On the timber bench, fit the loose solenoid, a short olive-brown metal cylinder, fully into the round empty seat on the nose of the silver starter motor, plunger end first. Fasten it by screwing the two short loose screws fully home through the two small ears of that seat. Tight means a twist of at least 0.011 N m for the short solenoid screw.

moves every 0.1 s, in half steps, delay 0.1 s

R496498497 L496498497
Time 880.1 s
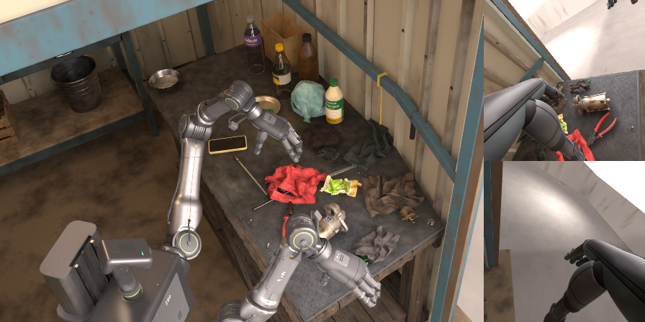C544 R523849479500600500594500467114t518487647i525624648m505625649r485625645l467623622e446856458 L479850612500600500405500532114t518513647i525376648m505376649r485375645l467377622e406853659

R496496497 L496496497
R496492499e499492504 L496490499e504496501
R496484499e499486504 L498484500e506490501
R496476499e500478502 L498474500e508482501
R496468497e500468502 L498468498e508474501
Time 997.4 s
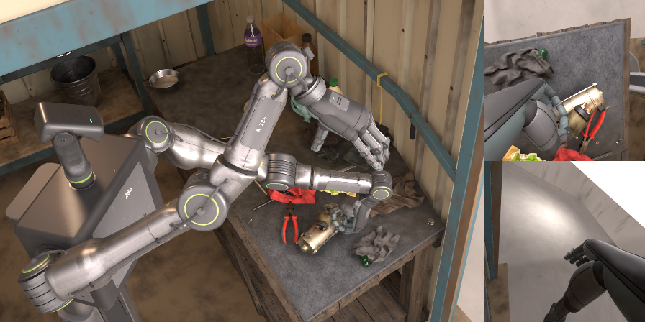C544 R524723479500600500594500467114t518487647i525624648m505625649r485625645l467623622e446730458 L521910587420543541473412539000t521455628i522435630m507448578r488450569l475452563e479840582

hold
Lt500496498r500500501
Lm500500499r500499500
Lt500495497i501504498m500499498r500499499l500499499
Lt500494497i501505498m500499497r500499498
Lt500497499i501502499m500500499r500500499l500500499
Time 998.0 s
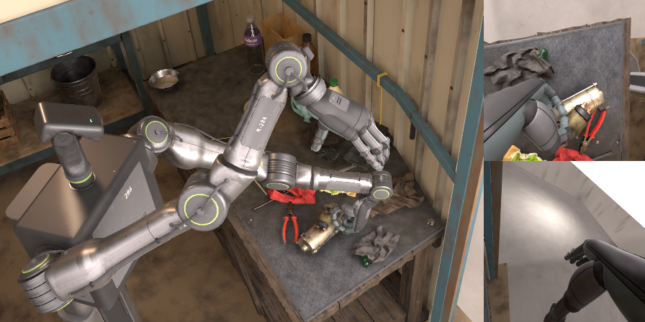C544 R523723479500600500594500467114t518487647i525624648m505625649r485625645l467623622e446730459 L522910587420543541473412539000t522455628i522435630m508447576r488449568l474451562e480840582

Lt499500500i499500500m500501502r500501501l500501501
Lt500501500i500499500
hold
Lt500502500i500499500
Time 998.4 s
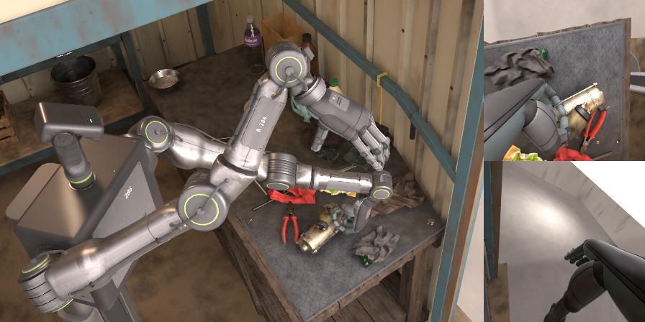C544 R524723479500600500594500467114t518487647i525624648m505625649r485625645l467623622e446730459 L522910587420543541473412539000t522456628i522434630m508448578r488450569l474452563e480839582

L492494497t500502500i500498500
Lt500506500i499495500
Lt500509501i499493500m500500503r500502503l501501503
Lt499506500m500500507r500503504l501501505
Lt499504500m500500507r500503504
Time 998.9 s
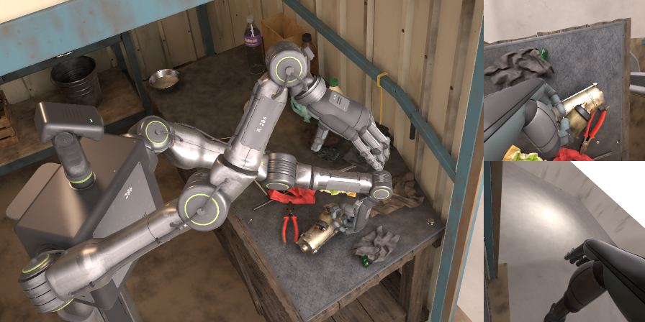C544 R524723479500600500594500467114t518487647i525624648m505625649r485625645l467623622e446730458 L522910587420543541473412539007t522463628i521428630m508448580r488452571l474453565e480840582

L494496499m500500506r500500502l500500503
Lt500499500r500500503l500500502
Lm500500502l500500502
L494494497498500498500t500498500r500500502
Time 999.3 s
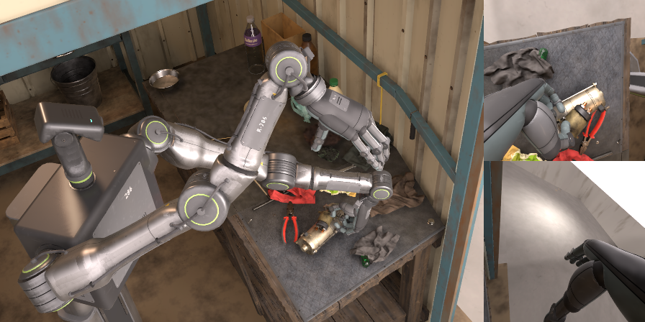C544 R524723479500600500594500467114t518487647i525624648m505625649r485625645l467623622e446730458 L522910587420543541473412539010t521464628i521426630m508448587r488453575l474453569e480839582

L495492495495500493500m500500501r500499502l501500501
L497490491488500488500l501501501
L500486490483500481500r500499502
L502482486477498478500
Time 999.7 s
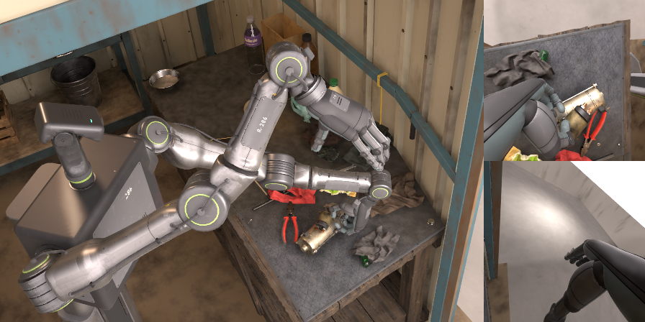C544 R524723479500600500594500467114t518487647i525624648m505625649r485625645l467623622e446730458 L522910586422548540470415543008t521463628i521426630m508448588r488452578l475453571e476844586

L502472488475502476500
L500462488473506476500
L493450493473512476500
L488440498473516478500
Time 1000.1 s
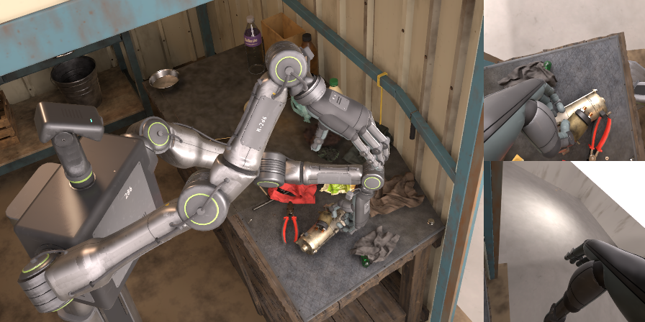C544 R524723479500600500594500467114t518487647i525624648m505625649r485625645l467623622e446730458 L523906584431563534460427554008t521463628i521426630m508448588r488452579l475454571e469849596

L484438502476516482500
L483444504482512487500
L487458504
L491476503494502497500
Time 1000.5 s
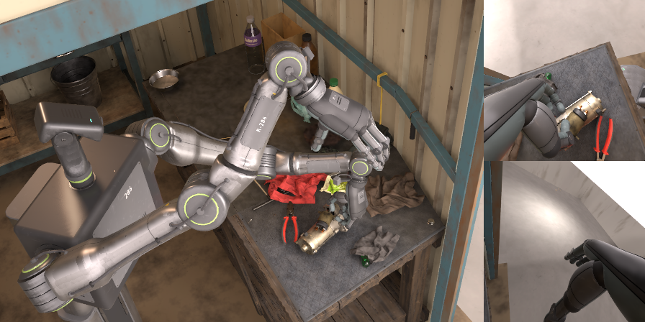C544 R523723479500600500594500467114t518487647i525624648m505625649r485625645l467623622e446730458 L522897584441575531457439566008t521463628i521426630m508448588r488452579l475454571e464850606

hold
hold
hold
hold
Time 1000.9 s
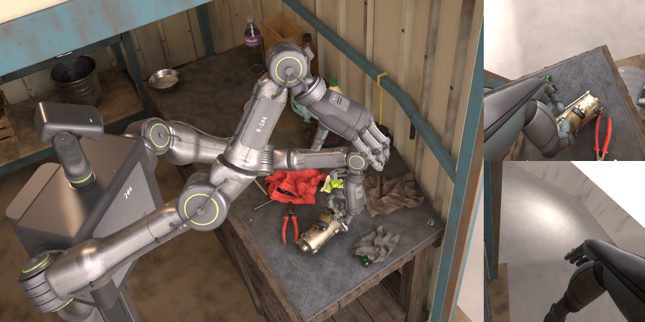C544 R524723479500600500594500467114t518487647i525624648m505625649r485625645l467623622e446730458 L522896584441575530457440568008t521463628i521426630m508448588r488452579l475454571e464850607

hold
hold
L498496498
L501498496
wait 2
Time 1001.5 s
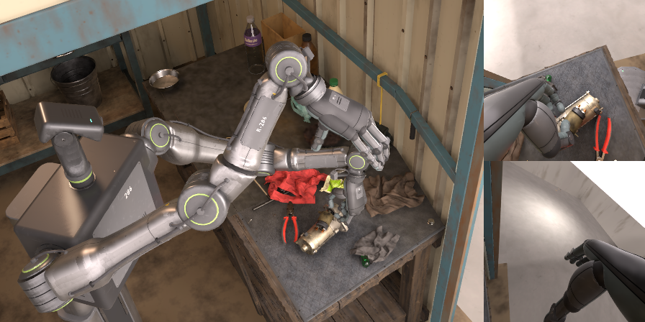C544 R524723479500600500594500467114t518487647i525624648m505625649r485625645l467623622e446730458 L522896584441575530457440568008t521463628i521426630m508448588r488452579l475454571e464850607

hold
hold
L471490508497498491500
L443486518492496485500
L415482529489494476500
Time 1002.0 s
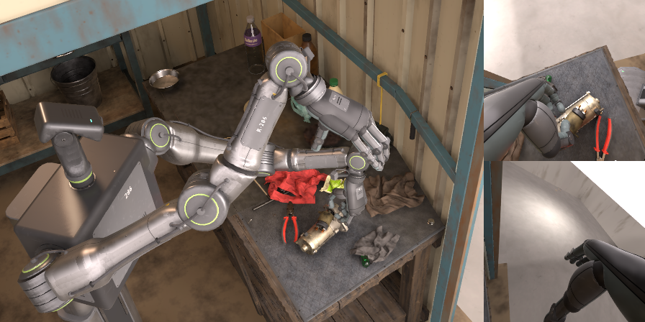C544 R524723479500600500594500467114t518487647i525624648m505625649r485625645l467623622e446730458 L521896584443577529456441568008t521463628i521426630m508448588r488452579l475454571e460851611

L398480535488492472500
L387484537486492470500
L381492538486492470500
L381502540484492469500
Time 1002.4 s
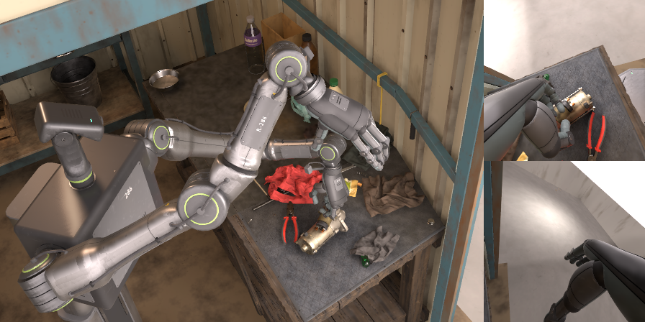C544 R523723479500600500594500467114t518487647i525624648m505625649r485625645l467623622e446730458 L505894590456587523445454569008t521463628i521426630m508448588r488452579l475454571e439852634

L382514541486492472500
L384522541486492474500
L388528542486492476500
L390528542488494476500
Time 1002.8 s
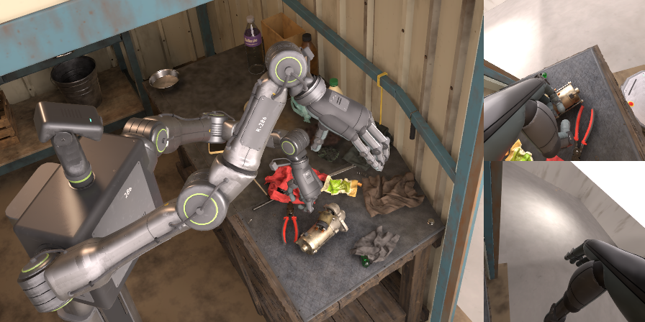C544 R523723479500600500594500467114t518487647i525624648m505625649r485625645l467623622e446730458 L488897596470594515435469569008t521463628i521426630m508448588r488452579l475454571e414842655

L390532542488494476500
L390536542488494474500
L391542540488494474500
L401548537489494476500
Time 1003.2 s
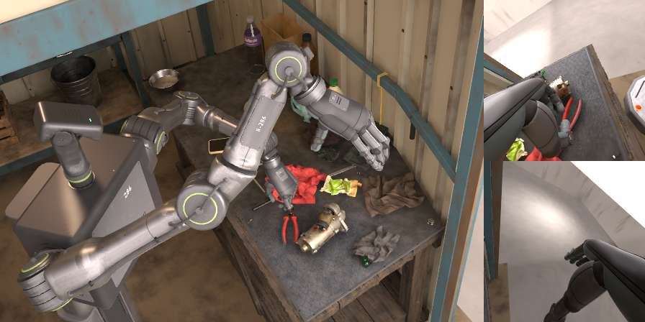C544 R523723479500600500594500467114t518487647i525624648m505625649r485625645l467623622e446730458 L471903603484598508429483569008t521463628i521426630m508448588r488452579l475454571e392829667

L414556533491494480500
L431564530494496487500
L441570525496498489500
L450572523497498491500
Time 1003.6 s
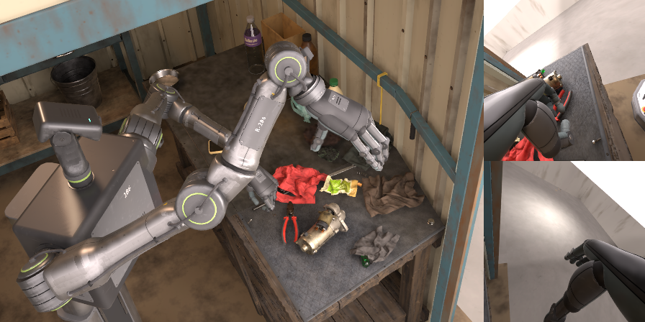C544 R523723479500600500594500467114t518487647i525624648m505625649r485625645l467623622e446730458 L458912608494600502426494567008t521463628i521426630m508448588r488452579l475454571e374829666

L452574521497498491500
L459568520
L463558517499498496500
L476536509
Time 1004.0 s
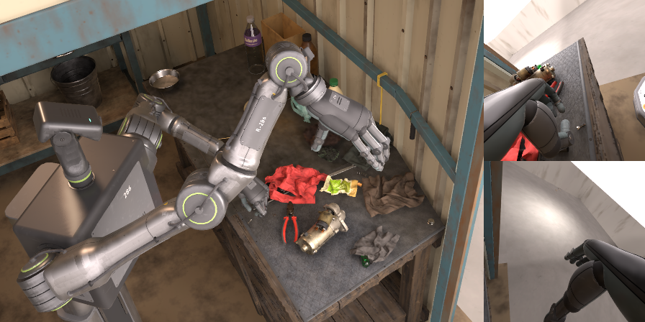C544 R523723479500600500594500467114t518487647i525624648m505625649r485625645l467623622e446730458 L451924612499600501426499567008t521463628i521426630m508448588r488452579l475454571e363835661

hold
L496504501500500498500
L498500500
hold
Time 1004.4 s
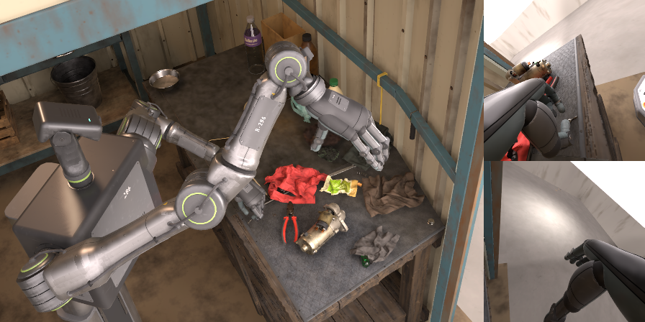C544 R523723479500600500594500467114t518487647i525624648m505625649r485625645l467623622e446730458 L449928613500600500425500566008t521463628i521426630m508448588r488452579l475454571e361837660

hold
L496504499
L498514498500502500500
L498526498500504500500
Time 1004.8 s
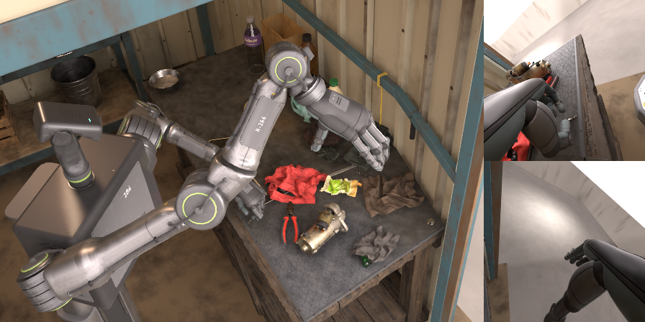C544 R523723479500600500594500467114t518487647i525624648m505625649r485625645l467623622e446730458 L449929613500600500425500567008t521463628i521426630m508448588r488452579l475454571e361838659

L500530498500506500500
L500526498
hold
hold
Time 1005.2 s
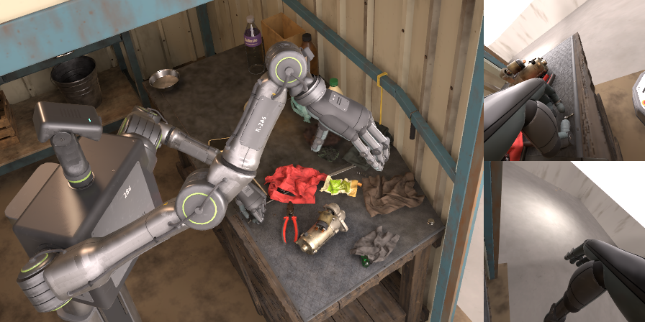C544 R524723479500600500594500467114t518487647i525624648m505625649r485625645l467623622e446730458 L449934613500600500427500568008t521463628i521426630m508448588r488452579l475454571e361842656

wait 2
L496498499
hold
L496500499
hold
L498502500
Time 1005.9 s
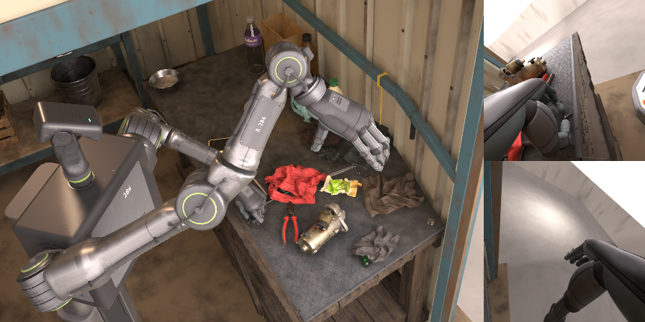C544 R523723479500600500594500467114t518487647i525624648m505625649r485625645l467623622e446730458 L449934613500600500427500568008t521463628i521426630m508448588r488452579l475454571e361842656

hold
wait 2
Lt500499500i500502500
Lt500496500i501505500
hold
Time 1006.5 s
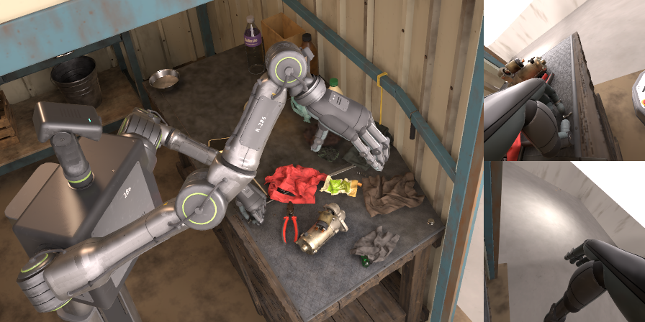C544 R523723479500600500594500467114t518487647i525624648m505625649r485625645l467623622e446730458 L449934613500600500427500568007t521462628i521427630m508448588r488452579l475454571e361842656

Lt500496500i501505500
Lt500497500i500505500
Li500505500
Lt500497500i500505500
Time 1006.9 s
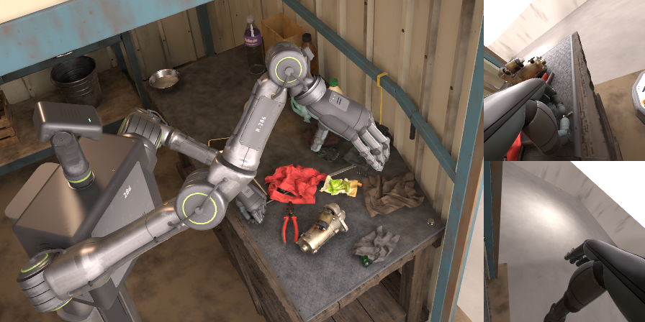C544 R523723479500600500594500467114t518487647i525624648m505625649r485625645l467623622e446730458 L449934613500600500427500568000t521458628i522433630m508448588r488452579l475454571e361842656

Lt500496500i500501500
L496500499t500499499i500501499
Lt501498498i501503498m500500497r500500497l500499498
Lm500500496r500500496l501500497
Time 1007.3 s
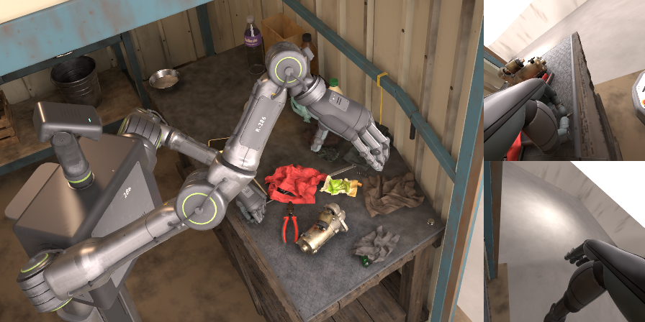C544 R523723479500600500594500467114t518487647i525624648m505625649r485625645l467623622e446730458 L449934613500600500427500568000t521456628i522435630m508448588r488452579l475454571e361843656

Lt501497498i501505498l501500497
Lt500497499m500500496r500500496l500500497
Lm500500496l500500497
L498500500m500500496r500500497l500500497
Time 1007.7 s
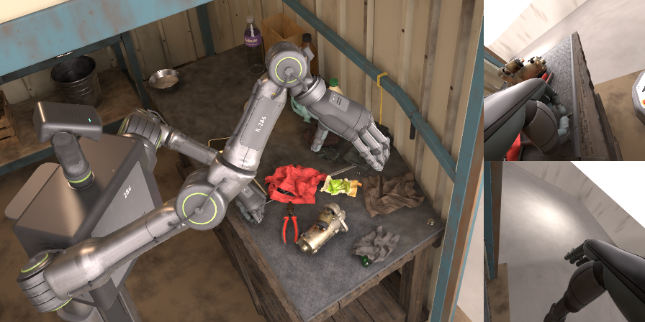C544 R523723479500600500594500467114t518487647i525624648m505625649r485625645l467623622e446730458 L449934613500600500427500568000t521456627i523436629m508448583r489452574l475453567e361843656

Lt500496499m500500496r500499497l501499497
hold
Lt500497499i500503499m500499497r499499497l500499498
hold
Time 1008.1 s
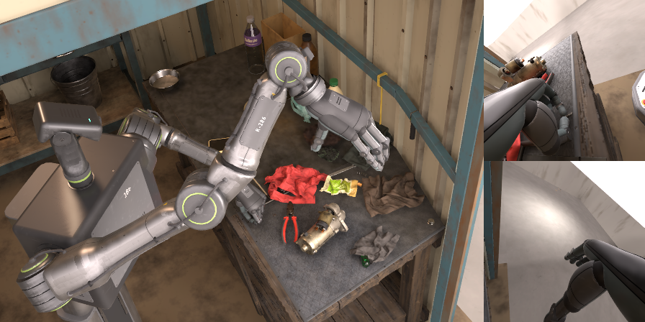C544 R523723479500600500594500467114t518487647i525624648m505625649r485625645l467623622e446730458 L449934613500600500427500568000t521456627i523436629m508448578r489452570l475452563e361843656

Lt501497499r499498499l500499499
hold
hold
L498494498
L498488498m500500501l500500501
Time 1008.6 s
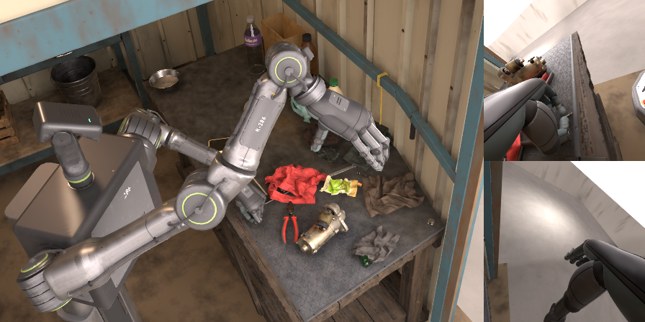C544 R523723479500600500594500467114t518487647i525624648m505625649r485625645l467623622e446730458 L449934613500600500427500568000t521456627i522436630m508447577r488450569l475451562e361842656

L498480498
L498472500t500495498i501505497m500500499r500500499l500500499
L498462500
L498456500r500499498l500499498
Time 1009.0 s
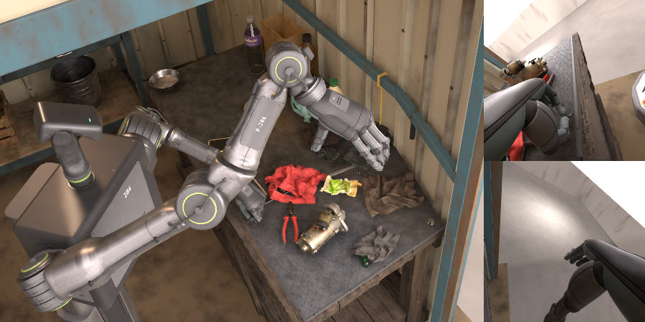C544 R523723479500600500594500467114t518487647i525624648m505625649r485625645l467623622e446730458 L449931613500600500427500568000t521456628i522436630m508447577r488450569l474451562e361839658

L498450498
L498448498
L498462498i501505498m500499499
hold
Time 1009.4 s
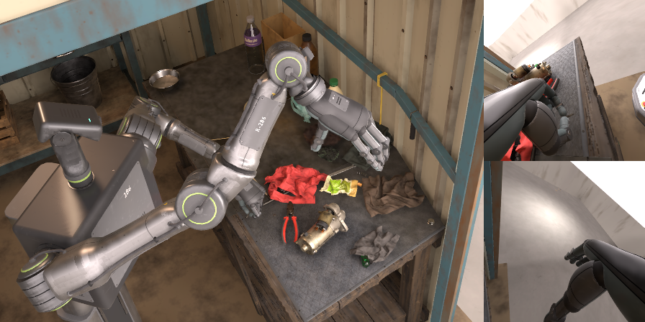C544 R523723479500600500594500467114t518487647i525624648m505625649r485625645l467623622e446730458 L449924613500600500427500568000t521456628i522436630m508447576r488449567l474450561e363832663

L498492498
hold
hold
L503492494505508497500t501493497i501507496
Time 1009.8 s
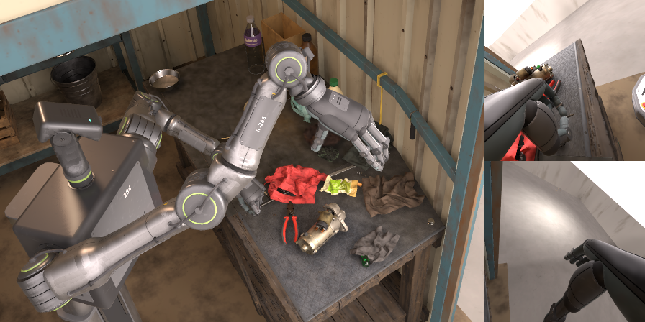C544 R523723479500600500594500467114t518487647i525624648m505625649r485625645l467623622e446730458 L449922613500600500427500568000t521456628i522436630m508446575r488449567l474450561e363831663

L512488490509516491500t501491496i501508495
L521482485516526486500r500500499
L525480482521534483500i502509495
L527478480523536483500
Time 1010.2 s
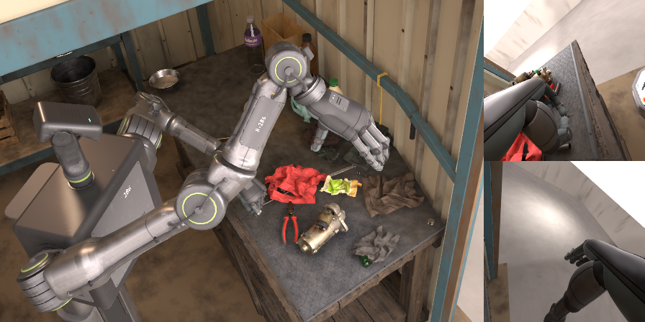C544 R523723479500600500594500467114t518487647i525624648m505625649r485625645l467623622e446730458 L452920611506600507436499577000t521456628i522436630m508446575r488449567l474450561e365832663

L527478480523538483500
L527476480523538481500
L527478482523538481500
L527478480523538481500
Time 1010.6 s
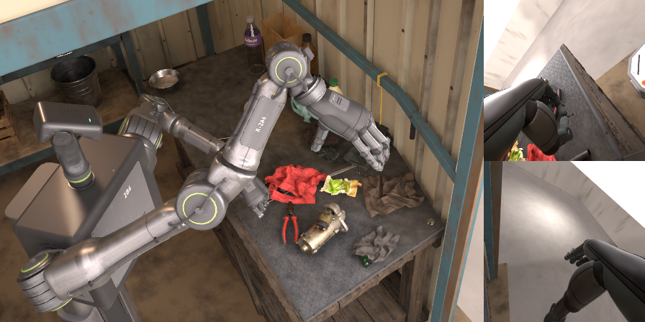C544 R524723479500600500594500467114t518487647i525624648m505625649r485625645l467623622e446730458 L458917609519597518454493588000t521456628i523436630m508446575r488449567l474450561e369835663

L527478480523538481500
L527480480523538481500
L527480482523538481500
L529482482525538484500
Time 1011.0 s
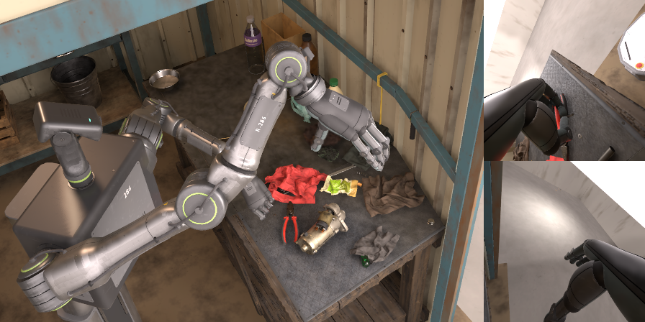C544 R523723479500600500594500467114t518487647i525624648m505625649r485625645l467623622e446730458 L463914606534591524473485595000t521456628i523436630m508446575r488449567l474450561e372838661

L529482482525538484500
L529482482525538484500
L527484482525538482500
L529484482525538482500
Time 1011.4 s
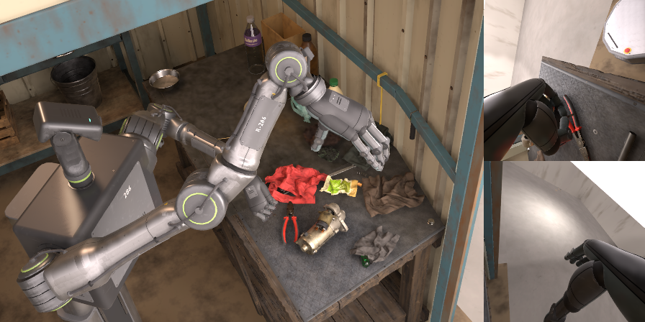C544 R524723479500600500594500467114t518487647i525624648m505625649r485625645l467623622e446730458 L469911604548583528492473596000t521456628i523436630m508446575r488449567l474450561e375843658

L529486482525538482500
L529486484525538484500
L529488484527538484500
L529488484527538484500
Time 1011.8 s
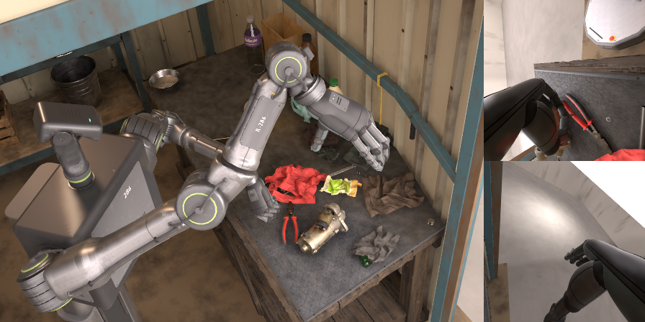C544 R523723479500600500594500467114t518487647i525624648m505625649r485625645l467623622e446730458 L475908601562574527509459591000t521456628i523436630m508446575r488449567l474450561e378848655

L531490482527538484500
L531490484527536484500
L531490484527536484500
L531492484527536484500
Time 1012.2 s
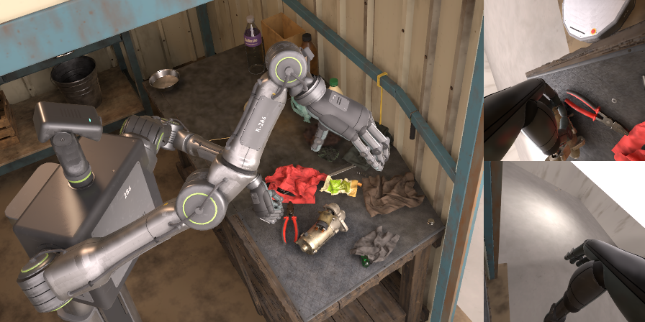C544 R523723479500600500594500467114t518487647i525624648m505625649r485625645l467623622e446730458 L481907598574563523523444580000t521456628i523436630m508446575r488449567l474450561e381853651

L531492484526538486500
L531494484526538486500
L533494485526538486500
L533496485528536486500
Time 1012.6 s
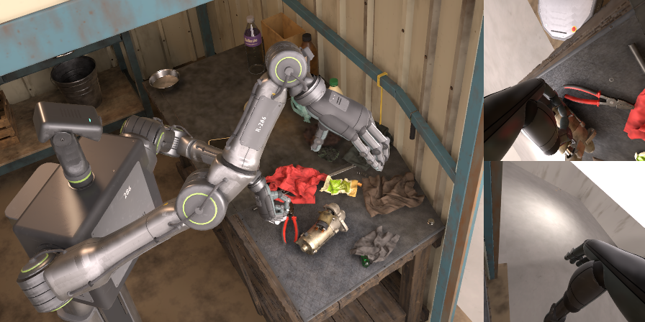C544 R523723479500600500594500467114t518487647i525624648m505625649r485625645l467623622e446730458 L487906596583554515534431564000t521456628i523436630m508446575r488449567l474450561e384858646

L532496487528536486500
L533496485528536486500
L533498485528536486500
L535498485528536486500
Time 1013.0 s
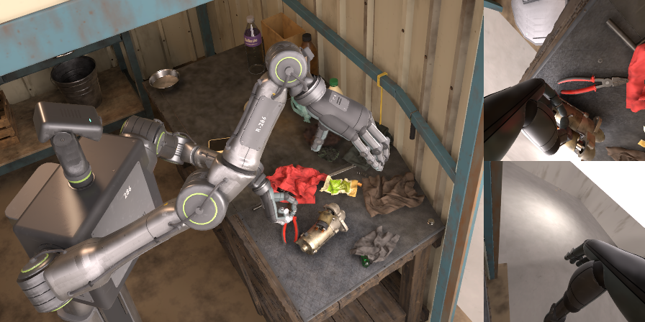C544 R523723479500600500594500467114t518487647i525624648m505625649r485625645l467623622e446730458 L493905593589546505539419544000t521456628i523436630m508446575r488449567l474450561e387863641

L534500487528536486500
L534502487530536488500
L535504485530536488500
L535506485530536488500
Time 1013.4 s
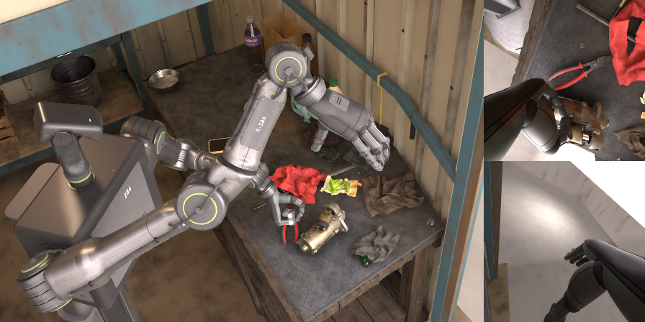C544 R523723479500600500594500467114t518487647i525624648m505625649r485625645l467623622e446730458 L499905590592540493540411521000t521456628i523436630m508446575r488449567l474450561e390867637

L534506487528536488500
L530506488524530489500
L524504491519524493500
L515500492513514496500
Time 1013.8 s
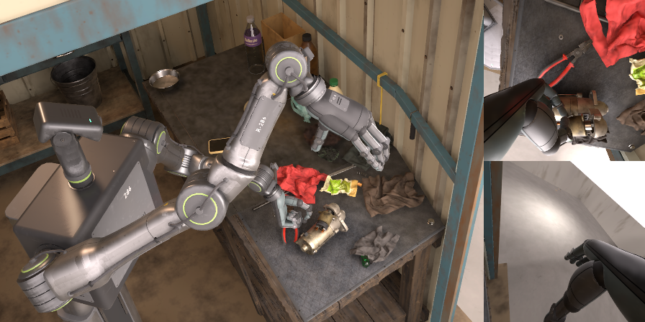C544 R524723479500600500594500467114t518487647i525624648m505625649r485625645l467623622e446730458 L505907588591536481537407501000t521456628i523436630m508446575r488449567l474450561e393870632

hold
hold
hold
L496498499
hold
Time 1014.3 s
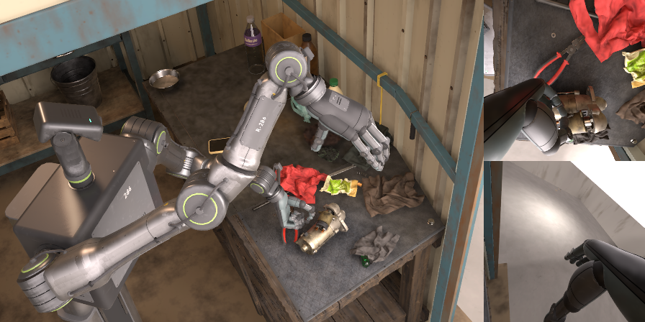C544 R523723479500600500594500467114t518487647i525624648m505625649r485625645l467623622e446730458 L506907588591536479536407497000t521456628i523436630m508446575r488449567l474450561e393870631

hold
R494502497 L498496500t502491496
R494508497e497504504 Le507506507
R494514497e497512506 Le511510510
R496522497e495516505 Le512514514
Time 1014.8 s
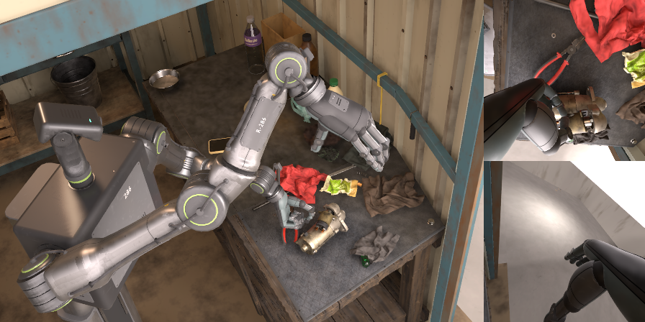C544 R523725479500600500594500467114t518487647i525624648m505625649r485625645l467623622e446732458 L506907588591536480536407497000t521456628i523436630m508446575r488449567l474450561e394871632

R494524499e495522505 L498496500500502498500e516516517
R494530499e497528504 Le517518519
R494536497e497534504 L498496498e521520519
R494540497e497538504 L498496498500500500500e523522522
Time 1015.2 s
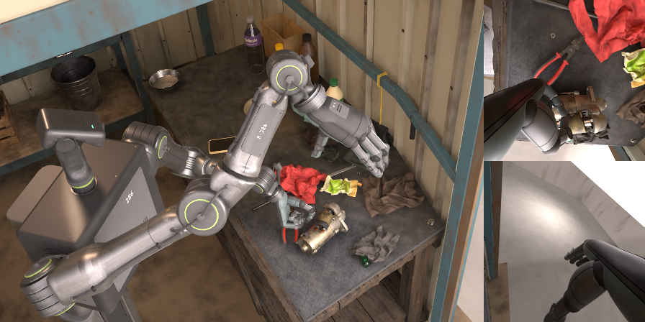C544 R523729479500600500594500467114t518487647i525624648m505625649r485625645l467623622e446736458 L506907588591536479536407497000t521456628i523436630m508446575r488449567l474450561e396874635

R494546497e497542504 Le527524524
R494548497e497546504 Le530524527
R494552497e497548504 Le532524529
R494554497e497550504 Le534522531
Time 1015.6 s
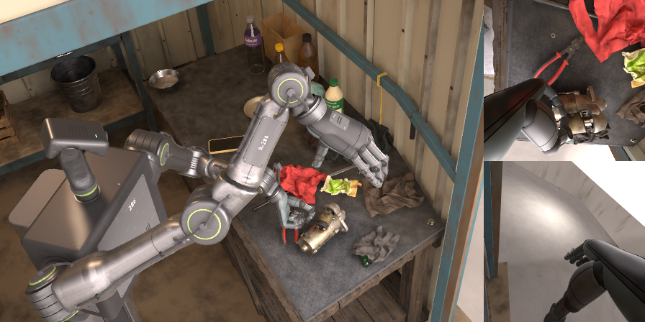C544 R523738479500600500594500467114t518487647i525624648m505625649r485625645l467623622e446744458 L506907588591536479536407497000t521456628i523436630m508446575r488449567l474450561e400878640

R494556497e497552504 Le534520531
R494556497e499554504 Le534520531
R494556499e499556504 Le536516530
R494558499e501556504 Le536514530
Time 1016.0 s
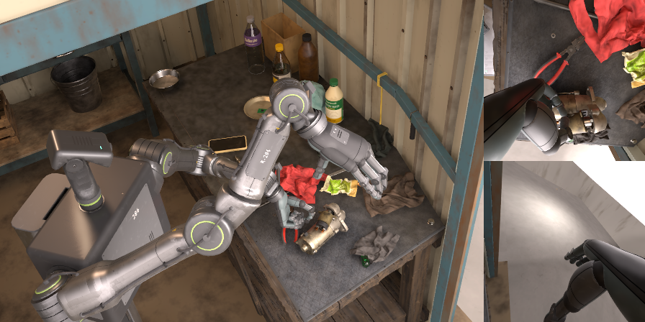C544 R523747479500600500594500467114t518487647i525624648m505625649r485625645l467623622e446754458 L506907588591536479536407497000t521456628i523436630m508446575r488449567l474450561e405881645

R496558499e499556504 Le536512530
R496556497e499554504 Le536510530
R496554497e497550504 Le536508530
R494550497e495546503 Le536506528
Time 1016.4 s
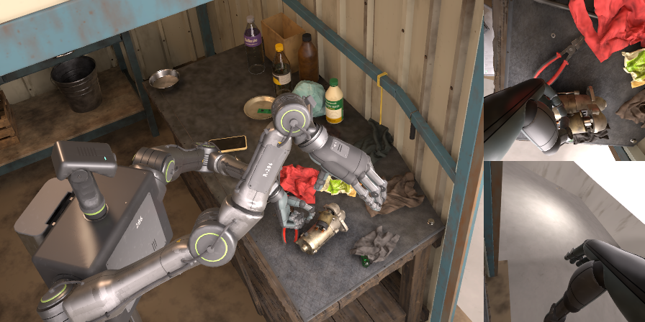C544 R524757479500600500594500467114t518487647i525624648m505625649r485625645l467623622e446764458 L506907588591536479536407497000t521456628i523436630m508446575r488449567l474450561e410882650

R494546497e493542505 Le536504528
R494542497e493538505 Le533502525
R494538497e495534505 Le529500523
R494534497e497532506 L498498500e524500518
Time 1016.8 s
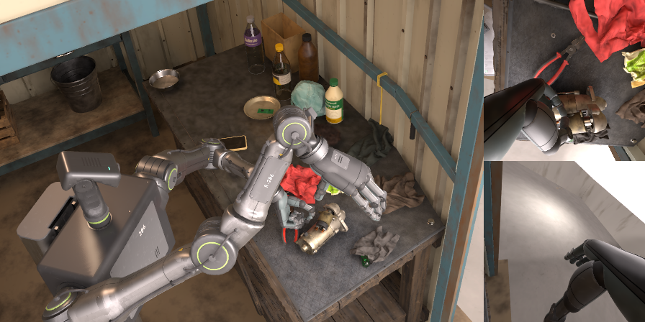C544 R524764479500600500594500467114t518487647i525624648m505625649r485625645l467623622e446771458 L506907588591536479536407497000t521456628i523436630m508446575r488449567l474450561e416883655

R494530499e497526504 Le520500513
R494524499e497522504 Le517500511
R494518499e497516504
R494512497e497510504 L496500499
